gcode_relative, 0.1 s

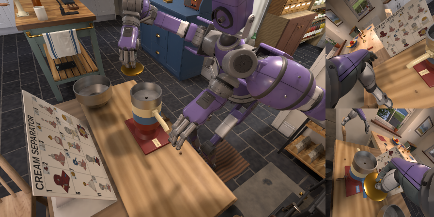R 532 -102 304, 0 0 -100, 67 74 0, 4, tips 16 37 124, 21 55 125, 4 56 126, -13 50 122. L 523 266 264, 0 0 -100, -100 -7 0, 96, tips 15 26 115, 21 -119 116, 4 -120 117, -12 -120 113. Base. Camera 788 495 667, -41 -60 -69, -84 54 4

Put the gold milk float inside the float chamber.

T1 G91 G1 X1.2 Y23.9 Z3.4 A-0.4 B0.2 C-3.4 S0.0
T1 M100 (thumb) -0.1 2.1 0.0
